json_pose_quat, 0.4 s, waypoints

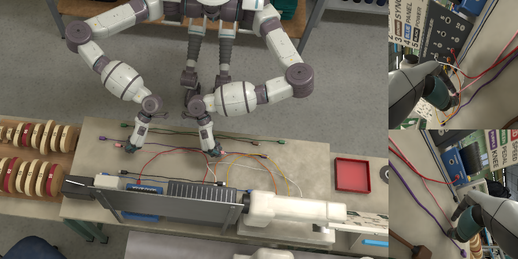R 788 -307 22, 11 -57 -81, 99 3 11, 11, tips 20 35 154, 23 79 155, 9 55 83. L 771 118 51, 4 58 -81, -99 -8 -10, 2, tips 22 -41 154, 24 -72 155, 9 -55 79. Base. Camera 1466 73 1757, -42 -4 -91, -13 99 1
{"right": {"position": [0.788, -0.307, 0.022], "rotation": [0.252, 0.674, 0.673, -0.172], "gripper": 0.011, "thumb": [0.020, 0.035, 0.154], "index": [0.023, 0.079, 0.155], "middle": [0.009, 0.055, 0.083]}, "left": {"position": [0.771, 0.118, 0.051], "rotation": [0.240, -0.709, 0.636, 0.188], "gripper": 0.002, "thumb": [0.022, -0.041, 0.154], "index": [0.024, -0.072, 0.155], "middle": [0.009, -0.055, 0.079]}, "base": [0.000, 0.000, 0.000]}

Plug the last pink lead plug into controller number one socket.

{"right": {"position": [0.788, -0.308, 0.019], "rotation": [0.252, 0.673, 0.673, -0.171], "gripper": 0.001, "thumb": [0.022, 0.041, 0.153], "index": [0.024, 0.071, 0.155], "middle": [0.009, 0.055, 0.092]}, "left": {"position": [0.772, 0.118, 0.051], "gripper": 0.000, "thumb": [0.023, -0.053, 0.151], "index": [0.026, -0.061, 0.152]}}
